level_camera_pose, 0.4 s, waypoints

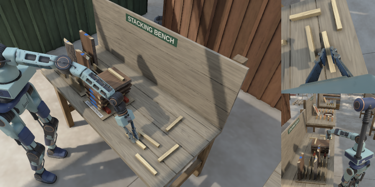R -28 1128 786, 37 87 -34, -69 1 -73, 19. Base. Camera 1144, 1 69 72, 100 -1 0
R493782447537587466431501427019 B500500500

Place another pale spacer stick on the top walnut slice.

R494762460548587484467501405000
